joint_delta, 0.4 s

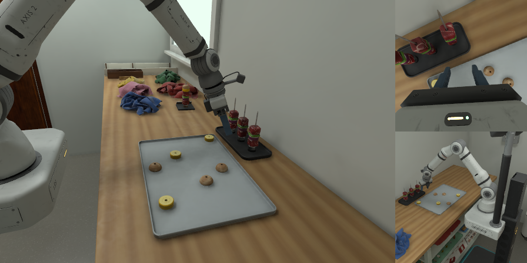R joints -9 35 102 -27 25 -128, 671 57 104, 36 -14 -92, -33 -94 1, 52. Torso joints 543. Base. Camera 334 -575 412, 31 85 -42, 94 -33 4

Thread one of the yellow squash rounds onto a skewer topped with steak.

R435462626344543948500
